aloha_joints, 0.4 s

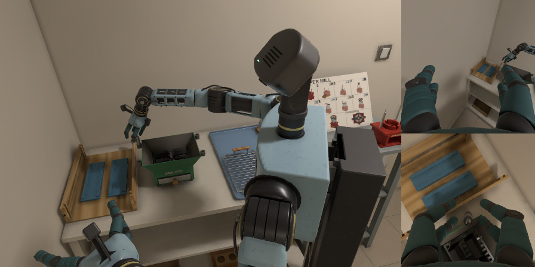R joints 82 27 -74 42 -111 68 -75, 724 -292 211, 43 -1 -90, -1 -100 1, 40, tips 19 -28 131, 19 28 131, -19 28 131, -19 -28 131. L joints -1 42 69 132 -80 89 -97, 368 394 490, 88 -43 -21, -43 -90 7, 112, tips 19 66 131, 19 -66 131, -19 -66 131, -19 66 131. Torso joints 798. Base. Camera 52 622 897, 30 -79 -54, -95 -32 -6
[-0.011, 0.732, 1.197, 2.298, -1.397, 1.553, -1.697, 1.00, 0.019, 0.066, 0.131, 0.019, -0.066, 0.131, -0.019, -0.066, 0.131, -0.019, 0.066, 0.131, 1.424, 0.469, -1.297, 0.728, -1.929, 1.181, -1.307, 0.36, 0.019, -0.028, 0.131, 0.019, 0.028, 0.131, -0.019, 0.028, 0.131, -0.019, -0.028, 0.131, 0.798, 0.000, 0.000, 0.000]

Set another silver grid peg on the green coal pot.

[-0.011, 0.732, 1.198, 2.300, -1.397, 1.554, -1.696, 1.00, 0.019, 0.066, 0.131, 0.019, -0.066, 0.131, -0.019, -0.066, 0.131, -0.019, 0.066, 0.131, 1.483, 0.585, -1.289, 0.908, -1.928, 1.292, -1.220, 0.27, 0.019, -0.023, 0.131, 0.019, 0.023, 0.131, -0.019, 0.023, 0.131, -0.019, -0.023, 0.131, 0.798, 0.000, 0.000, 0.000]
